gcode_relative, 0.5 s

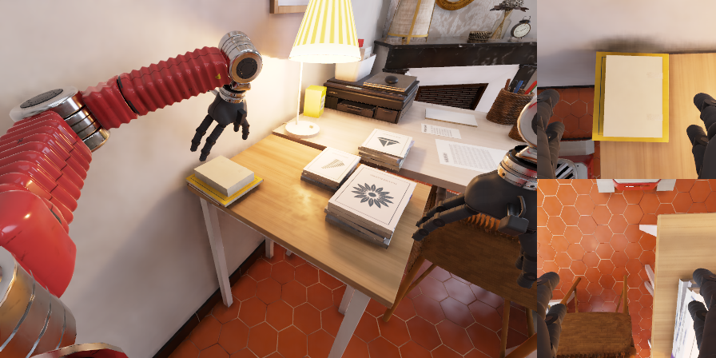R 543 -66 134, 0 0 -100, 0 100 0, 126, tips 18 -74 147, 18 74 147, -18 74 147, -18 -74 147. L 521 504 169, 3 41 -91, 100 -6 1, 126, tips 18 74 147, 18 -74 147, -18 -74 147, -18 74 146. Camera 131 52 474, 64 48 -60, 60 -80 0

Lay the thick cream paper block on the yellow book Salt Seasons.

M2
